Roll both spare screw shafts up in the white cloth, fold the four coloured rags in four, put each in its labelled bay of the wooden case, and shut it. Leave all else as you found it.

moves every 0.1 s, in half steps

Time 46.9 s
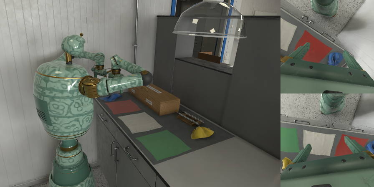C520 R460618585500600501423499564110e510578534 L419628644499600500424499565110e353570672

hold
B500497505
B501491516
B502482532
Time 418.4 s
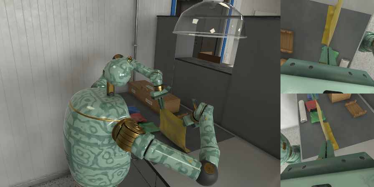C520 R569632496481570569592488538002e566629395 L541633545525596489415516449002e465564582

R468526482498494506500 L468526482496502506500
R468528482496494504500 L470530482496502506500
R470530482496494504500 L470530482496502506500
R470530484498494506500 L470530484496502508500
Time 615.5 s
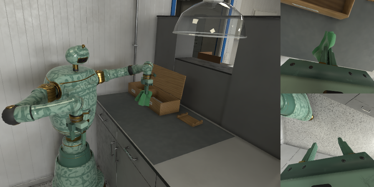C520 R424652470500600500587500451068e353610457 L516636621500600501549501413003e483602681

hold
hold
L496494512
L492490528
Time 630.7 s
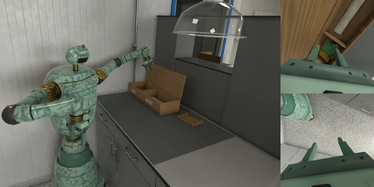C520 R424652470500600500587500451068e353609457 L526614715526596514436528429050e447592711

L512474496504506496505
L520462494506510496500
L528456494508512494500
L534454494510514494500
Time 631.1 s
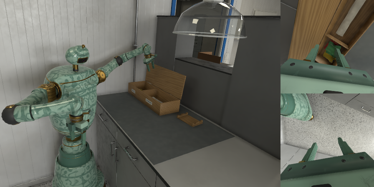C520 R424652470500600500587500451068e353609457 L531606714530594517432534435054e450588708

L538456496512514492504
L540464498512516492500
L542472498510516492500
L544482500510514492500
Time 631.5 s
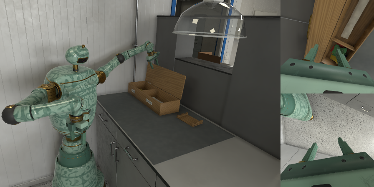C520 R424652470500600500587500451068e353609457 L540599713537591521427542447058e454581703

L544492504510512492500
L548498507508510494500
L552506509506508494503
L554512511504506496500
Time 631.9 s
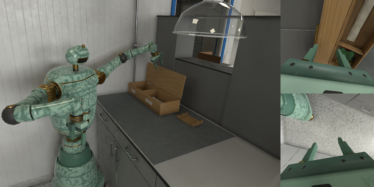C520 R424652470500600500587500451068e353609457 L551600714541588523425547454061e461579697

L552516513504504496500
L544520516506504496500
L534524516504504496500
L524528516
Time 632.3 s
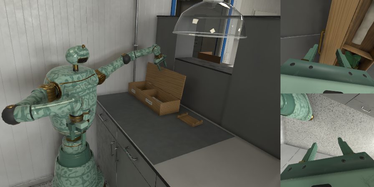C520 R424652470500600500587500451068e353609457 L560605717543587524424549458061e468579690

L516530512
L510524508
L506518504
L502508504
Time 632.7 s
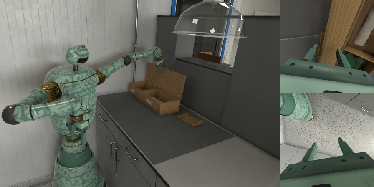C520 R424652470500600500587500451068e353609457 L562609718543587524424550458061e470582690

hold
L498500500
hold
hold
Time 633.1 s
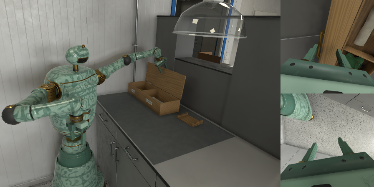C520 R424652470500600500587500451068e353609457 L562610718544587524424550458061e470582690

L496500500
L492502496
L488502494502500500500
L486502494
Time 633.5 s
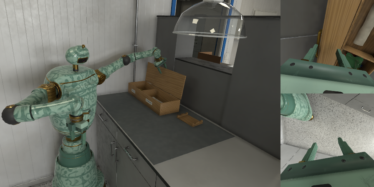C520 R424652470500600500587500451068e353609457 L560610717544587525424550458061e468583693

L484502494
L482500490
L480500488e484516522
L480500488498500502500
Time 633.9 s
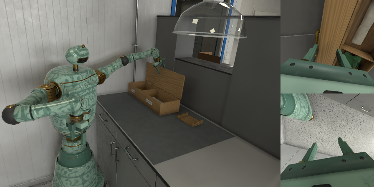C520 R424652470500600500587500451068e353609457 L557610715544586525424551458061e464585697

L480498490
L480498490498500504500
L480498488
L480500488498500502500
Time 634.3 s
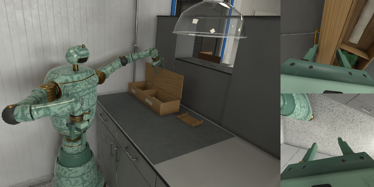C520 R424652470500600500587500451068e353609457 L553610714542587524424549458061e462586700

L480500488498500502500
L480500488498500504500
L480500490
L480500490498500502500
